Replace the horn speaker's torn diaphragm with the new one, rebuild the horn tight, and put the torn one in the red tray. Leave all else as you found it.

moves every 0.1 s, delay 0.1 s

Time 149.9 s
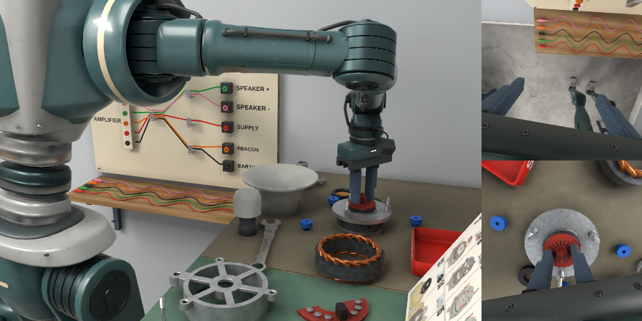C519 R561608498501600500413500452027e542524432 L386562602500600501586500449110e425540546

hold
hold
hold
R500500500500500499495
hold
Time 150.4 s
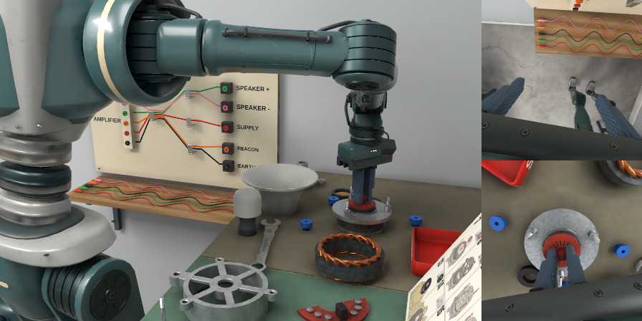C519 R561608498500600500413500452015e542524432 L386562602500600501586500449110e425540546

R500500500500500500500
hold
hold
R500492500500498500500
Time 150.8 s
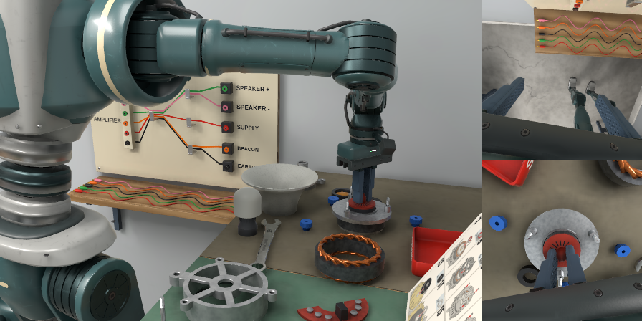C519 R561608498500600500413500452015e542524432 L386562602500600501586500449110e425540546

R498484499500497500500
R492475495500496500500
R482473490500495500500
R470481483500494500500
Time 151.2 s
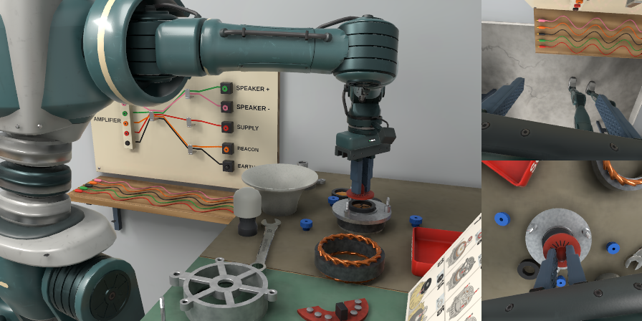C519 R559601497500600500415500448015e542522429 L386562602500600501586500449110e425540546

R460493478500494500500
R455501474500494501500
R454505474500494501500
R459516477500494501500
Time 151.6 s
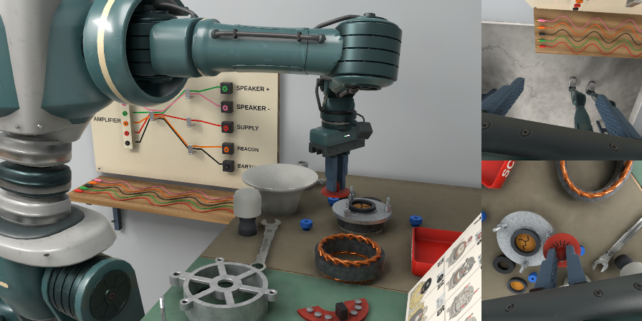C519 R542598488501600500420501440015e539522417 L386562602500600501586500449110e425540546

R467528482499495500500
R479539488499494500500
R491543495500494500500
R499537499500495501500
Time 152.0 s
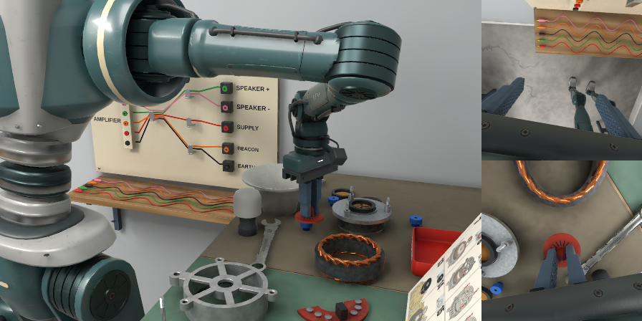C519 R530610481501600500425500434015e537523413 L385562602500600501586500449110e425539546

R501527500500496500500
R501516501
R500510500
Re501499502
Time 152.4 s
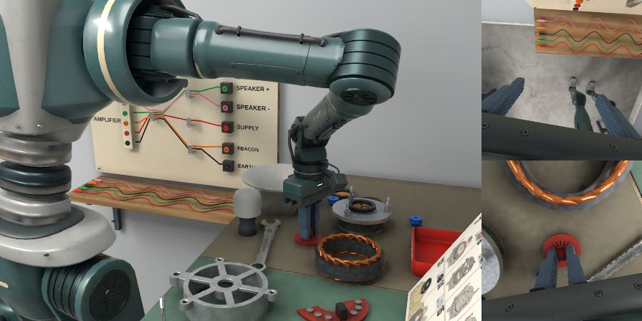C519 R530620481500600500428500430015e539526417 L385562602500600501586500449110e425539546

hold
hold
hold
R500500500
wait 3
